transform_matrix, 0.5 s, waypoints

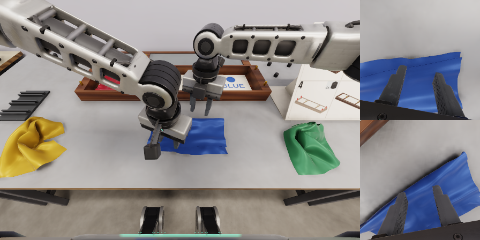R 432 -66 62, -8 0 -100, -40 -92 3, 38. L 316 33 58, 8 0 -100, 40 91 3, 41. Base. Head 0 52. Camera 115 0 412, 61 0 -79, 0 -100 0
right matrix: 0.913 -0.399 -0.083 0.432 -0.400 -0.916 -0.001 -0.066 -0.075 0.034 -0.997 0.062; gripper: 0.038
left matrix: -0.911 0.404 0.081 0.316 0.405 0.914 0.000 0.033 -0.073 0.033 -0.997 0.058; gripper: 0.041
base: 0.000 0.000 0.000
head: 0.000 0.909

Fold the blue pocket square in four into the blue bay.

right matrix: 0.995 -0.001 -0.102 0.436 -0.001 -1.000 0.000 -0.021 -0.102 0.000 -0.995 0.042
left matrix: -0.995 0.003 0.101 0.313 0.003 1.000 0.001 -0.021 -0.101 0.002 -0.995 0.042
